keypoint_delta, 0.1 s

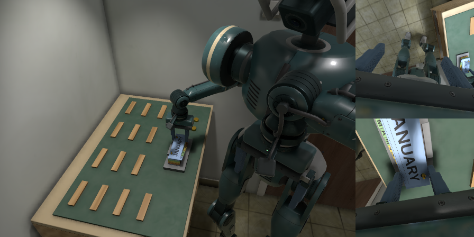R -2 789 825, 0 100 0, -97 0 23, 49. L 167 424 312, 0 100 0, -71 0 70, 110. Base. Camera 862, -1 64 77, 100 2 0

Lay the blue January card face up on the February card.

R500500500517500496484500504 L500500500 B500500500
